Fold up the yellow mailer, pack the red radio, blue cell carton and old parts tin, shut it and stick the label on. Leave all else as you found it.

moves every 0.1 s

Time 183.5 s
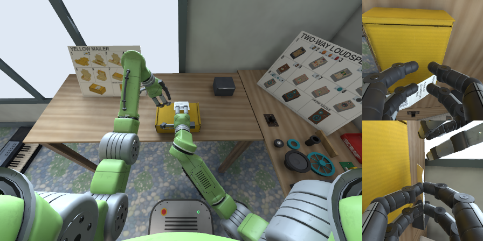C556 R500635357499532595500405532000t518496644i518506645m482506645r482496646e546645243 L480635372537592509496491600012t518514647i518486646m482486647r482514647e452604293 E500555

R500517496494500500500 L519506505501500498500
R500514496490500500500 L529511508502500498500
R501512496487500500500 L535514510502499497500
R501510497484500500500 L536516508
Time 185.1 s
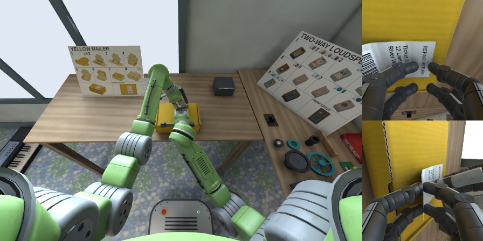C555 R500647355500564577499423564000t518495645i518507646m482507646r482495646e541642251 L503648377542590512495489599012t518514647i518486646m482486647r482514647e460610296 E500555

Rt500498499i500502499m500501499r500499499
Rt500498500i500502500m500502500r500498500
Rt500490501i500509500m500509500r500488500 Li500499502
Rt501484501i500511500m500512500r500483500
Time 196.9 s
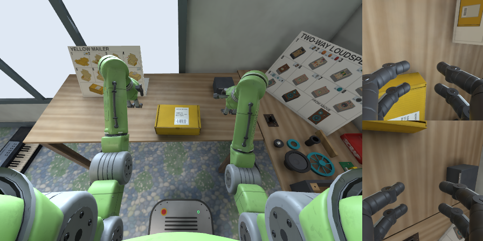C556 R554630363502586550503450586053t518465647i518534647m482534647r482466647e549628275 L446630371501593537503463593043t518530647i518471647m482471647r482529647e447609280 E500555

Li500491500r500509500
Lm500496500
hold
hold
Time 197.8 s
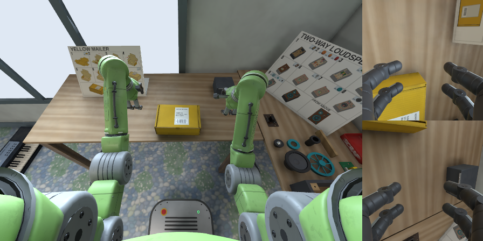C556 R554630363502586550503450586060t518462647i518538647m482538647r482462647e549628275 L446630371501593537503463593059t518537647i518463647m482462647r482538647e447609280 E500555

done
